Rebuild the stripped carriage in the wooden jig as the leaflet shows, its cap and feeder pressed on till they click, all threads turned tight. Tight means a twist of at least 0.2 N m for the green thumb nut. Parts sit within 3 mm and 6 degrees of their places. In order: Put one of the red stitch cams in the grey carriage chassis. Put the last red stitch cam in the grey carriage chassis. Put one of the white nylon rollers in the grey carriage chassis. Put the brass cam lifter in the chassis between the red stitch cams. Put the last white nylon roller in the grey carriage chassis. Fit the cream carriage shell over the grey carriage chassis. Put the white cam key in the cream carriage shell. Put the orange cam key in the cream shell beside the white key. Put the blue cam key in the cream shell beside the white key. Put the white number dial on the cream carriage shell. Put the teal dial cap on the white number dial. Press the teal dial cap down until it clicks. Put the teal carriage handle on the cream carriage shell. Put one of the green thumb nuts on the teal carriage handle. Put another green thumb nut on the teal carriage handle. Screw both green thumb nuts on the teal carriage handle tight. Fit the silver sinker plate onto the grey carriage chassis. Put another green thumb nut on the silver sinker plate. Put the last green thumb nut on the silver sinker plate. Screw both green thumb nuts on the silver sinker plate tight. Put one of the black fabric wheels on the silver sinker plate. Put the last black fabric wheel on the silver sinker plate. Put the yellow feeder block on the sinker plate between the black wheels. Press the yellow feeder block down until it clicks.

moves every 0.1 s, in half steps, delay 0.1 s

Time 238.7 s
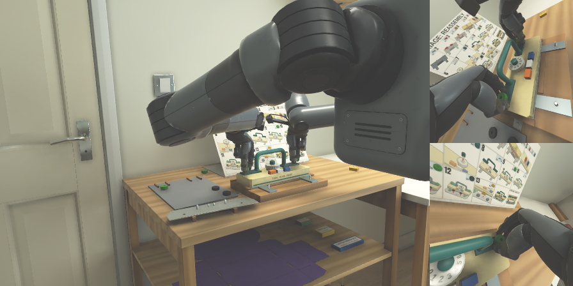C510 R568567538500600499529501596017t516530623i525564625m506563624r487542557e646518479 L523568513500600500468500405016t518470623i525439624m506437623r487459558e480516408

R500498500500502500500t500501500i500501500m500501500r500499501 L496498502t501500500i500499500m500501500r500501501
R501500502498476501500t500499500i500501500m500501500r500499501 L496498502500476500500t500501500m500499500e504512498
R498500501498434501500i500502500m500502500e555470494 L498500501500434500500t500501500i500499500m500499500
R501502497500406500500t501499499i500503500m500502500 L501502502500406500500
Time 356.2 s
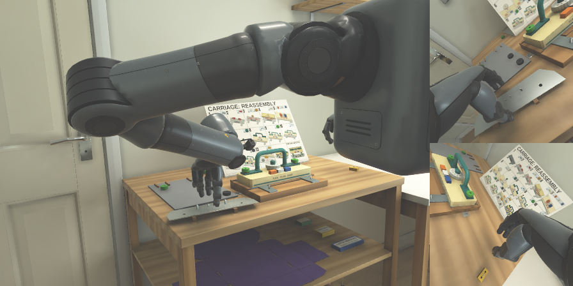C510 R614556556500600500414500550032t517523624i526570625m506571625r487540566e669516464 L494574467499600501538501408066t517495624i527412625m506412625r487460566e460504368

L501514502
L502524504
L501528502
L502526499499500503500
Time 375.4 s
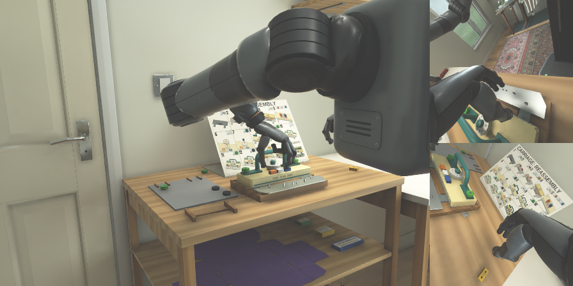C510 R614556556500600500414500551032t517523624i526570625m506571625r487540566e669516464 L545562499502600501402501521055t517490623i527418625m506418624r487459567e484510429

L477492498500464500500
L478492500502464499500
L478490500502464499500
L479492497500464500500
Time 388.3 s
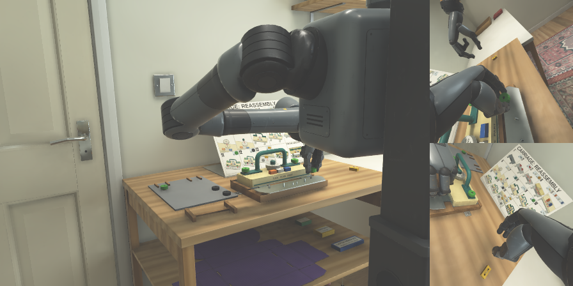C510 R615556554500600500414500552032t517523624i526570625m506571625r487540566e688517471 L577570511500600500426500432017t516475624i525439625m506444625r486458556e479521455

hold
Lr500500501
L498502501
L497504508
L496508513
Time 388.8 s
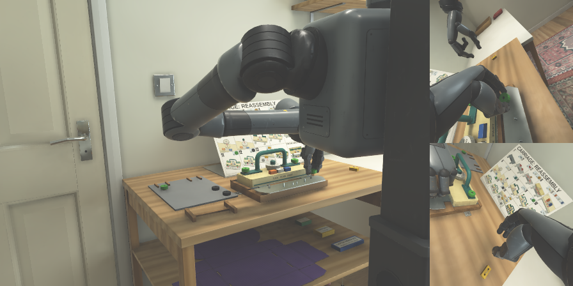C510 R615556554500600500414500552032t517523624i526570625m506571625r487540566e688518471 L577570511500600500426500432017t516475624i525439625m506444625r486458557e479521454

L496506511
hold
hold
hold
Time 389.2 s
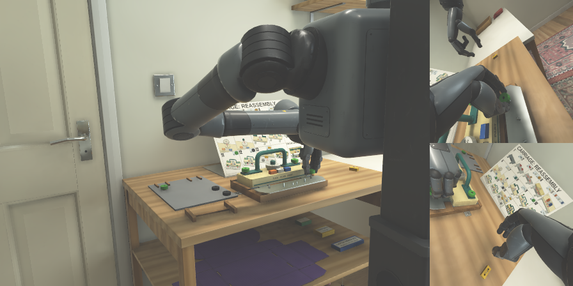C510 R615556554500600500414500552032t517523624i526570625m506571625r487540566e688518471 L577571513500600500426500432017t516475624i525439625m506444625r486458557e479521455

L500502500
L501504502
L501506502
L500508500
L499508498
hold
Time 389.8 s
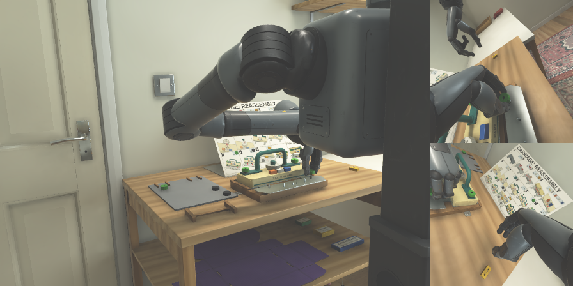C510 R615556554500600500414500552032t517523624i526570625m506571625r487540566e688518471 L577572514501600500426500432017t516475624i525439625m506444625r486458557e479522455

L501504497
L504504498
L503504501
hold
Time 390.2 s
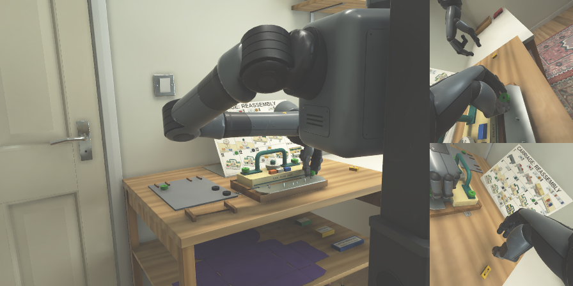C510 R615556554500600500414500552032t517523624i526570625m506571625r487540566e688518471 L577572513501600500426500432017t516475624i525439625m506444625r486458557e479522455

hold
L498504501
L498508501
L500512500
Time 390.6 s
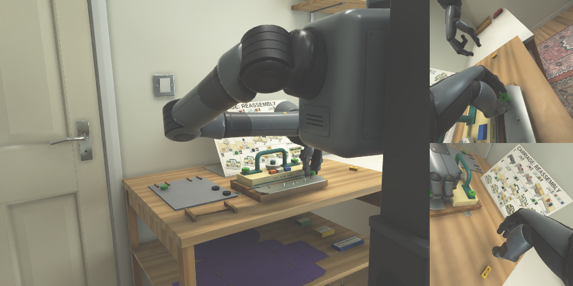C510 R615556554500600500414500552032t517523624i526570625m506571625r487540566e688518471 L577573514500600500426500432017t516475624i525439625m506444625r486458557e479522455

L502510499
hold
L500504500
hold
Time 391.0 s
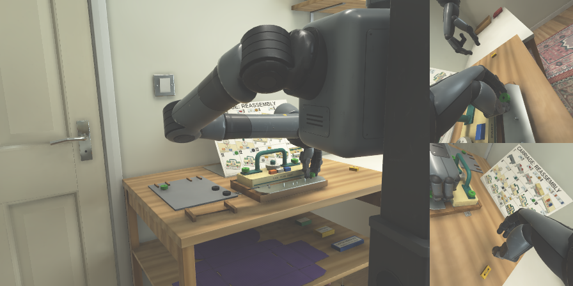C510 R615556554500600500414500552032t517523624i526570625m506571625r487540566e688518471 L577574514500600500426500432017t516475624i525439625m506444625r486458557e480523454

hold
Lt502493499i500504499m500502499
Lt501498500i500501500m500501500
Lt500501500i500499500m500499500
Lt500501500i500499500
Lt500502500i500498500m500498500
Lt500502500i500497500m500497500
Lt500504500i501494500m500493500r500501501
Lt500501500m500490500r500501505
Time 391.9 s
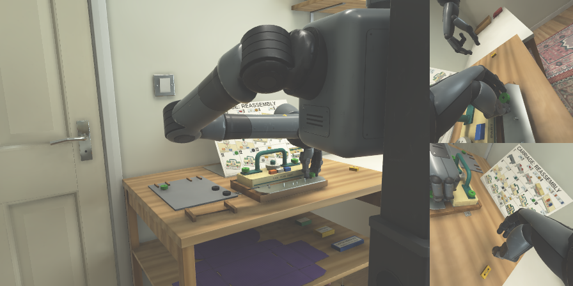C510 R615556554500600500414500552032t517523624i526570625m506571625r487540566e688518471 L577574514500600500426500432023t516478624i525436625m506441625r486458557e480523454

Lt500498500r500502506
Lt500496500r500501506
Lr500501504
Lt500498500r500500503
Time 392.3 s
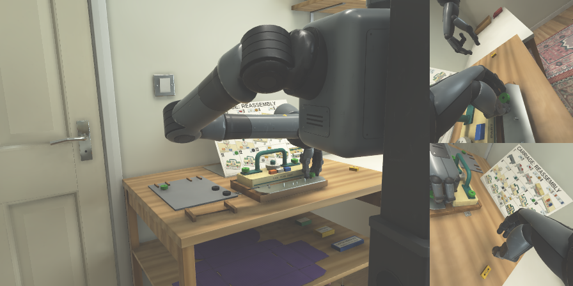C510 R615556554500600500414500552032t517523624i526570625m506571625r487540566e688518471 L577574514500600500426500432029t516477624i525431625m506432625r487460564e480523454

Lt501498500
Lt501497499
hold
L500498500
L500474500e494476510
L500454500
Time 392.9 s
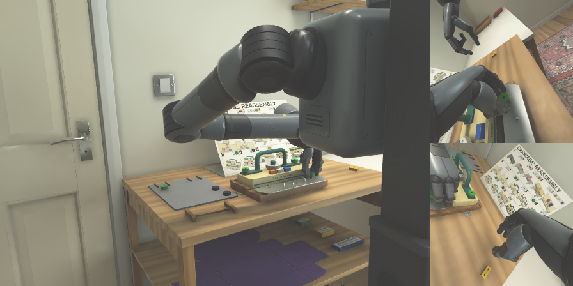C510 R615556554500600500414500552032t517523624i526570625m506571625r487540566e688518471 L577574513501600500426500432028t517476624i525431625m506431625r487460566e480523454

L500466500t500498500
L500490500t499500500
Lt500501500
hold
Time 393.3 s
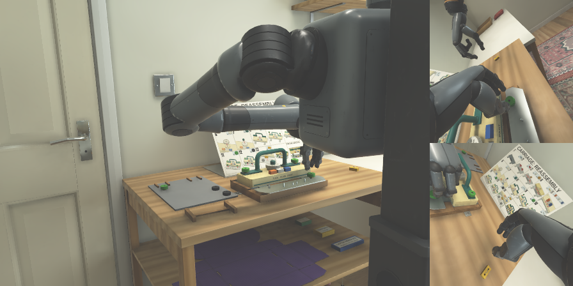C510 R615556554500600500414500552032t517523624i526570625m506571625r487540566e688518471 L577567514500600500426500432026t517474623i525431625m506431625r487460566e478519456

L500502500
R499502503 L501502502 B499500500
R499502507 L499502507 B497500500
R498502510 L498502510 B495500500
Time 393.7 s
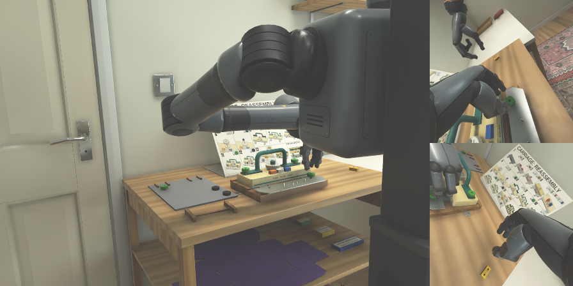C510 R615556555500600500414500552032t517523624i526570625m506571625r487540566e688518471 L577568514500600500426500432027t517475623i525431625m506431625r487460566e479519456

R497502513 L497500513 B493500500
R497500515 L495500516 B491500500
R494500519 L495502521 B490500500
R494502523 L494502523 B488500500
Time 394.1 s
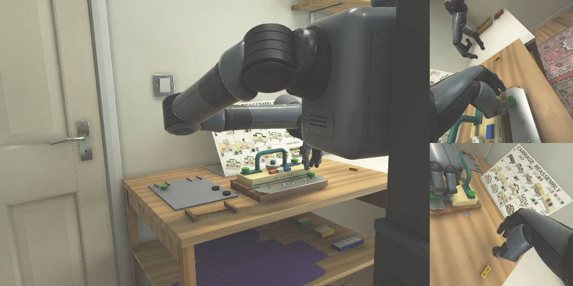C510 R615556555500600500414500552032t517523624i526570625m506571625r487540566e687518471 L577567514500600500426500432027t517475623i525431625m506431625r487460566e480518454

R494502528 L493502526 B487500500
R494502528 L493502526 B486500500
R492500529 L492500529 B485500500
R492502529 L493502530 B484500500
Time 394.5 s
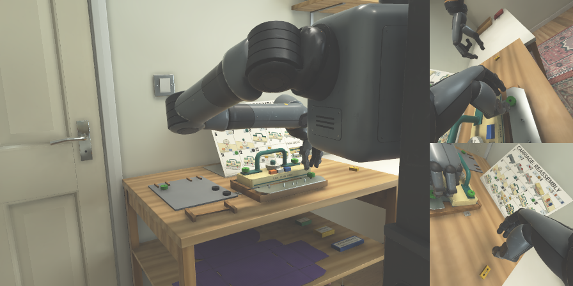C510 R615556555500600499414500552032t517523624i526570625m506571625r487540566e684519469 L577568514500600500426500433027t517475623i525431625m506431625r487460566e482517450

R492502529 L491502531 B484500500
R493500530 L491500531 B484500500
R491502531 L493500530 B484500500
R493502530 L493502530 B484500500
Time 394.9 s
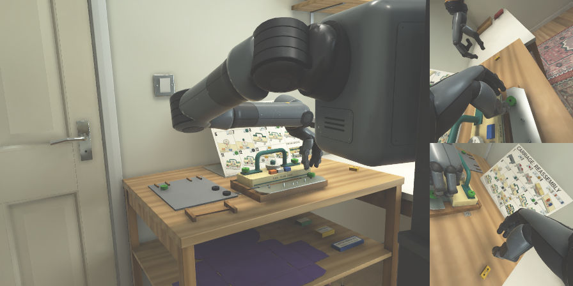C510 R615556555500600499414500551032t517523624i526570625m506571625r487540566e680519468 L577567514501600500426500433027t517475623i525431625m506431625r487460566e486516446

R494502528 L492502529 B485500500
R495500525 L493502526 B487500500
R494502523 L494502523 B488500500
R495504521 L495502521 B489500500
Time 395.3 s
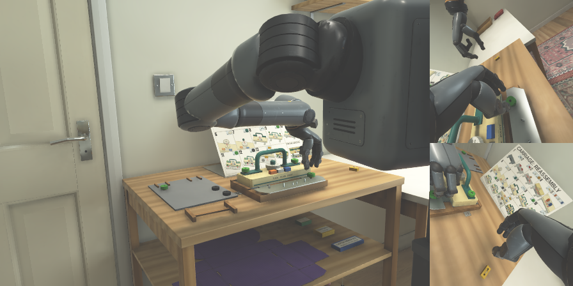C510 R615556555500600499414500551032t517523624i526570625m506571625r487540566e677519466 L577567514501600500426500433027t517475623i525431625m506431625r487460566e489515441

R496502518 L495502516 B491500500
R497500513 L497502513 B493500500
R496500511 L496502511 B495500500
L499502507 B497500500
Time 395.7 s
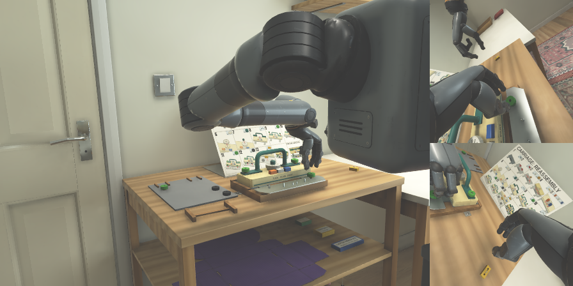C510 R615556554500600500414500551032t517523624i526570625m506571625r487540566e675518464 L577567514501600500426500433027t517475623i525431625m506431625r487460566e492514439

R499504503
hold
hold
hold
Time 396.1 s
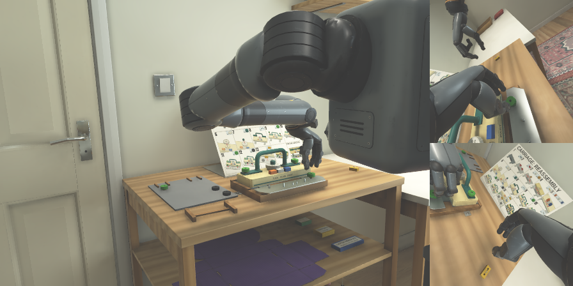C510 R615556555500600500414500551032t517523624i526570625m506571625r487540566e674518464 L577567514501600500426500433027t517475623i525431625m506431625r487460566e492514438

L500496500
L500472500t500503501i500497500m500497500
L497442499t500503501
L488418499500498500500t500502500
L473412500500496500500
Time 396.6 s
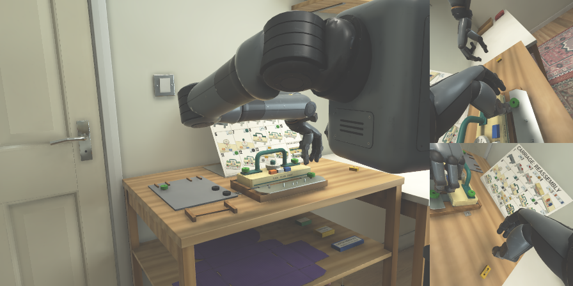C510 R615556555500600500414500551032t517523624i526570625m506571625r487540566e674518464 L576561514501600500426501433032t517477624i526429625m506429625r487460566e491511439

L440434501500492500500
L410466503500488500500
L392490503497486499500
L388498505497486499500e449480452
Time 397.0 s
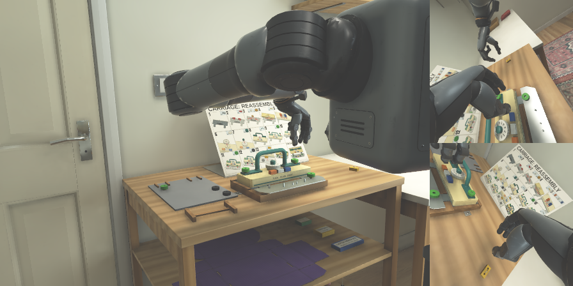C510 R615556554500600500414500552032t517523624i526570625m506571625r487540566e674518464 L565547514501600501430501428033t517478624i526428625m506429625r487460566e483505435

L390502504500484500500e453478452
L390502504500484500500
L391504501498486501500
L389504502498486501500
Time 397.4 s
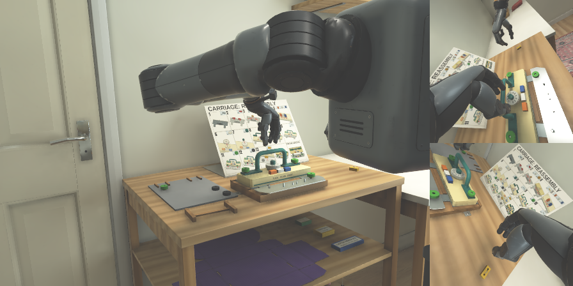C510 R615556555500600500414500551032t517523624i526570625m506571625r487540566e674518464 L540546515501600500439501421033t517478624i526428625m506429625r487460566e473502424

L388504505500484500500
L390502504500484500500
L392502503501484502500
L389502502501484502500e483478471
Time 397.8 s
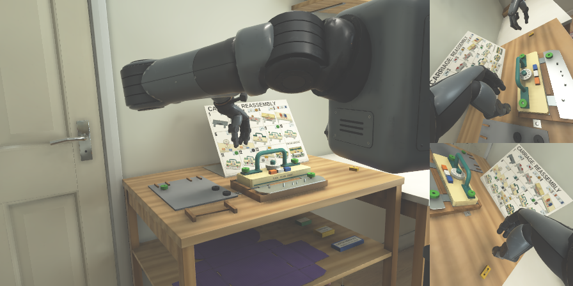C510 R615556555500600500414500551032t517523624i526570625m506571625r487540566e674518464 L517547516501600500448501415033t517478624i526428625m506429625r487460566e467499414

L389502502500486500500
L389502502500486500500
L390504504498484501500
L390504504499484503500
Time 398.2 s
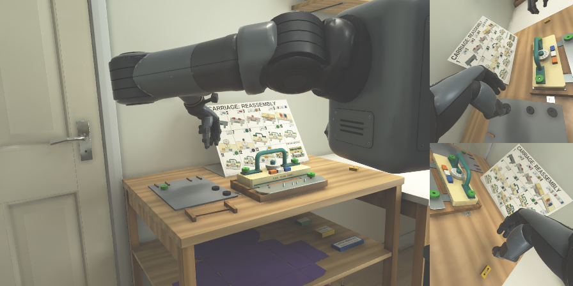C510 R615556554500600500414500552032t517523624i526570625m506571625r487540566e674518464 L496547517501600500456501410033t517478624i526428625m506429625r487460566e463497408

L390502504501486502500
L391504501500486500500
L395518501500486500500
L407540502501486502500e504506512
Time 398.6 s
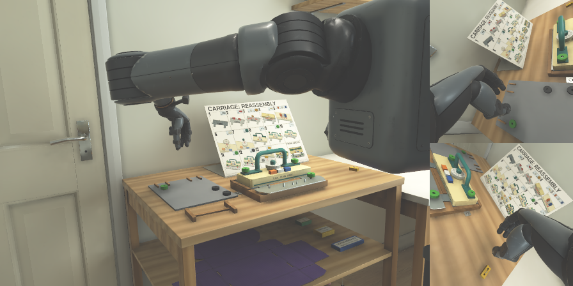C510 R615556555500600500414500552032t517523624i526570625m506571625r487540566e674518464 L469547518501600500468500405033t517478624i526428625m506429625r487460566e463497407

L438572502
L471594501499496503500
L493600499
L500588500
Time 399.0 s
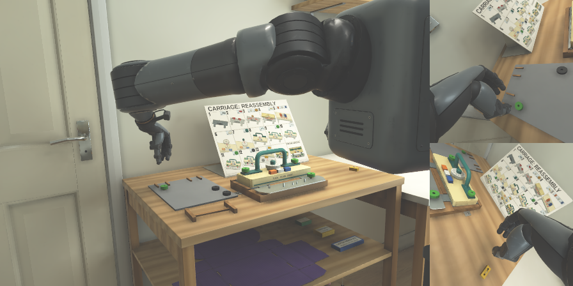C510 R615556554500600500414500551032t517523624i526570625m506571625r487540566e674518464 L455558518501600500474500403033t517478624i526428625m506429625r487460566e465502410

L500570500
L500550500
L500528500
hold
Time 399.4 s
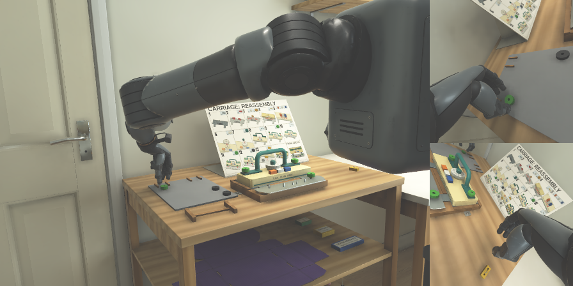C510 R615556555500600500414500552032t517523624i526570625m506571625r487540566e674518464 L455576518500600500475500403033t517478624i526428625m506429625r487460566e467509412

L502502499
hold
L500504500
L501512502
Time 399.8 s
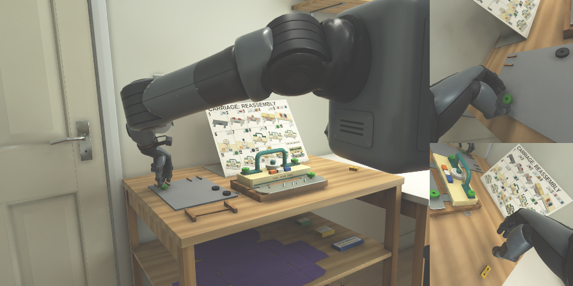C510 R615556555500600500414500552032t517523624i526570625m506571625r487540566e674518464 L455577518500600500475500403033t517478624i526428625m506429625r487460566e467509412

L504522503501500497500
L505524502
L500520500
L500512500
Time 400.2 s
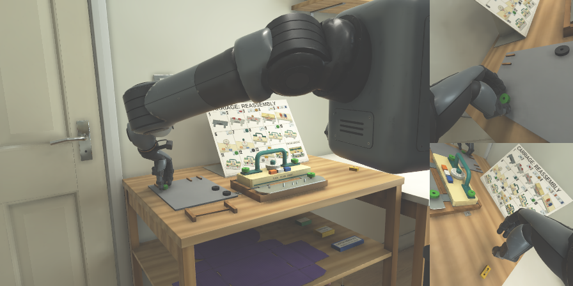C510 R615556555500600500414500552032t517523624i526570625m506571625r487540566e674518464 L455580518501600500475501403033t517478624i526428625m506429625r487460566e469511413

hold
hold
hold
Lt500494500i499506500m500506500
hold
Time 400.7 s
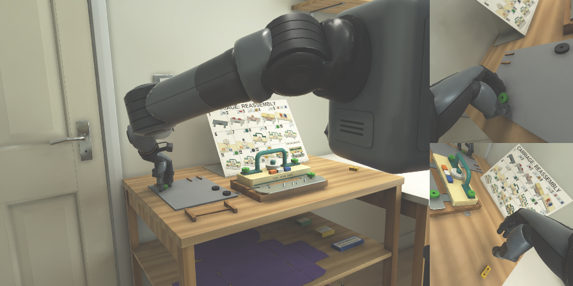C510 R615556554500600500414500551032t517523624i526570625m506571625r487540566e674518464 L455582518501600500475501403033t517478624i526429625m506429625r487460566e469512413

Li499506500m500506500
Lt500495500i499506500m500506500
Li499506500m500506500
Lt500499499i500502499m500501499
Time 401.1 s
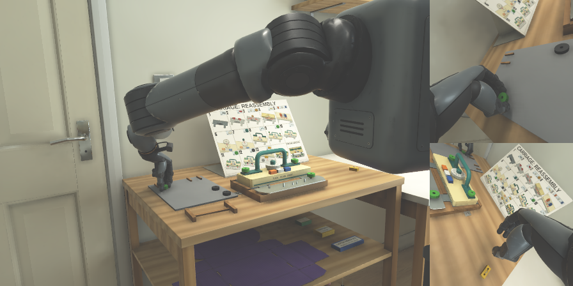C510 R615556554500600500414500551032t517523624i526570625m506571625r487540566e674518464 L455582518501600500475501403021t516474624i525436625m506437625r487460566e469512413

Lt501494498i500503498m500502498
Lt501490497i500504498m500503498r500500498
Lt501487497i500506498m500505498r500500497
Lr500500497
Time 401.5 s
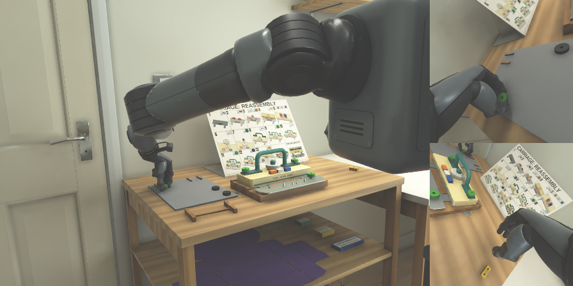C510 R615556554500600500414500551032t517523624i526570625m506571625r487540566e674518464 L455582518501600500475501403019t517473623i525437624m506437624r487460565e469512413

Lt501489498r500500497
Lr500500497
Lr500500497
hold
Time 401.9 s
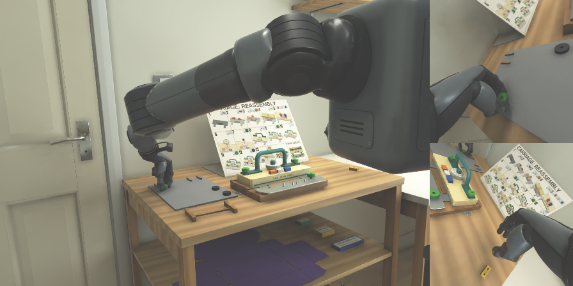C510 R615556554500600500414500552032t517523624i526570625m506571625r487540566e674518464 L455582518501600500475501403019t516472623i525437624m506437624r487460561e469512413

Lr500499497
L500496500
L500484500
L502468499r500499498e488474490
L510456497500502500500e485468488
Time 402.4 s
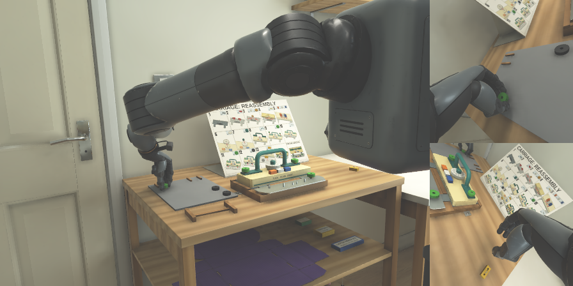C510 R615556555500600500414500552032t517523624i526570625m506571625r487540566e674518464 L455580518501600500475501403019t516472624i525437624m506437624r487459558e468511413

L529456490500508500500
L556462483500514500500
L579472475500518500500
L595484470499522498500
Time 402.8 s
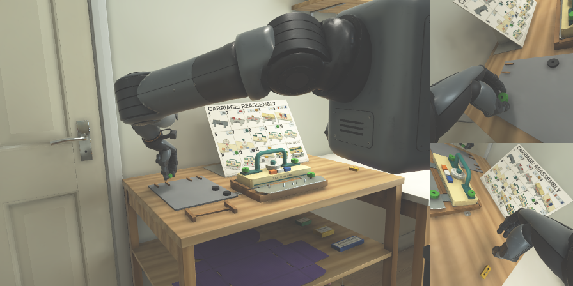C510 R615556555500600500414500551032t517523624i526570625m506571625r487540566e674518464 L462571516500600501469501405019t516472624i525437624m506437624r486458556e465505408

L601490469499524498500
L604492470499524498500e492486484
L604494470500524500500e494484488
L604492470500524500500
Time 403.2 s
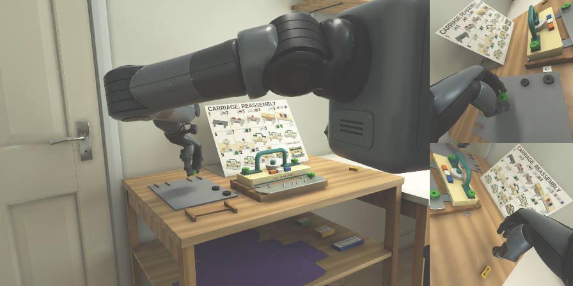C510 R615556554500600500414500551032t517523624i526570625m506571625r487540566e674518464 L483567510500600500454500411019t516472624i525437624m506437624r486458556e462503403

L604492467499524498500
L603492468499524498500
L604492470500524500500
L604492470500524500500
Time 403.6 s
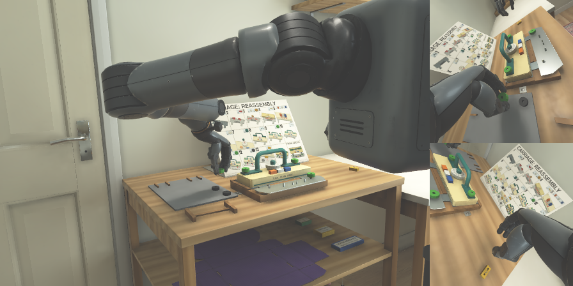C510 R615556554500600500414500551032t517523624i526570625m506571625r487540566e674518464 L505565503500600500439501421019t516472624i525437624m506437624r486458556e462502402

L603492468499524498500
L603492468499524498500e508500525
L596504472500522500500
L578524476498518501500
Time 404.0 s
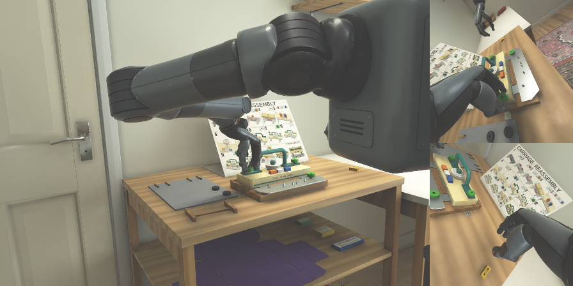C510 R615556554500600500414500551032t517523624i526570625m506571625r487540566e674518464 L528563496500600500425501433019t516472624i525437624m506437624r486458556e463504405

L554538482498512501500
L527544491500506500500
L507536496
hold
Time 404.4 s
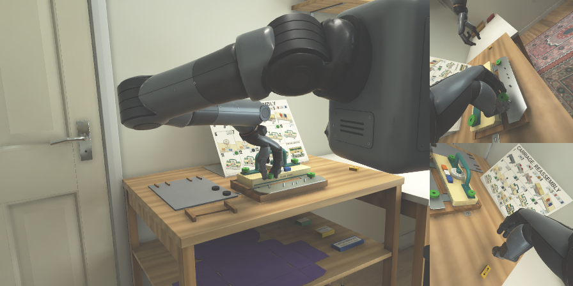C510 R615556555500600500414500552032t517523624i526570625m506571625r487540566e674518464 L540568492499600500420499441019t516472624i525437624m506437624r486458556e466509409

L500504500
hold
hold
L499504503
L497504504
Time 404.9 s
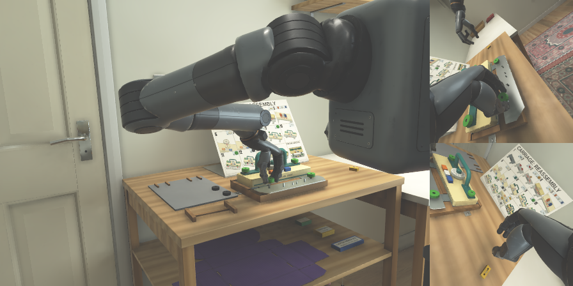C510 R615556555500600500414500551032t517523624i526570625m506571625r487540566e674518464 L540571492500600500419500441019t516472624i525437624m506437624r486458556e466510409

L496506502
L496508502
L497508499
L501504497
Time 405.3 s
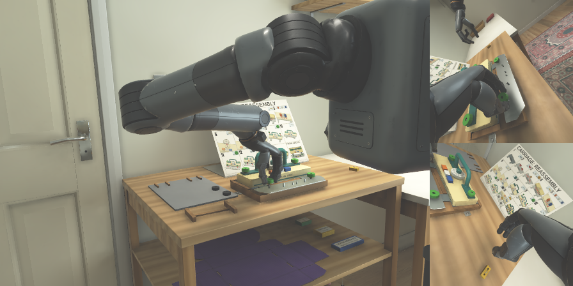C510 R615556555500600500414500551032t517523624i526570625m506571625r487540566e674518464 L539572493500600500419500441019t516472624i525437624m506437624r486458556e467510409

L503504496
L504504498
L503504501
L502504504
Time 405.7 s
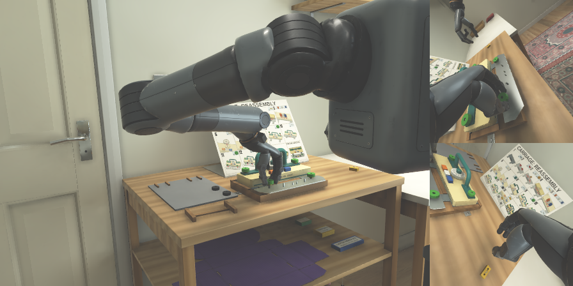C510 R615556554500600500414500551032t517523624i526570625m506571625r487540566e674518464 L540573492500600500419500441019t516472624i525437624m506437624r486458556e467510409

L499504503
L497506499
L497508499
L499512498
